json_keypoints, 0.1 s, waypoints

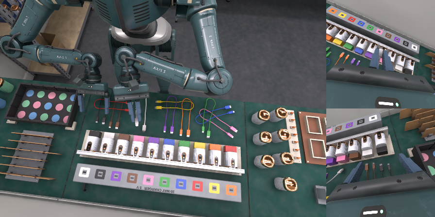R 395 -137 106, 79 1 -61, 1 -100 0, 100. L 447 73 230, 75 17 -63, 22 -98 0, 11. Base. Camera 616 192 825, -34 -4 -94, -11 99 -1
{"right": {"points": [299.6, -138.5, 179.1, 394.4, -77.4, 106.5, 395.3, -197.4, 105.9]}, "left": {"points": [356.1, 52.6, 306.6, 450.0, 58.1, 230.5, 443.3, 88.1, 230.5]}, "base": [0.0, 0.0, 0.000]}

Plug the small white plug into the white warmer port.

{"right": {"points": [294.3, -138.4, 182.7, 389.1, -77.4, 109.9, 390.0, -197.4, 109.4]}, "left": {"points": [368.9, 54.3, 351.4, 459.9, 73.4, 274.9, 453.8, 92.4, 274.9]}, "base": [-0.4, 0.3, 0.000]}
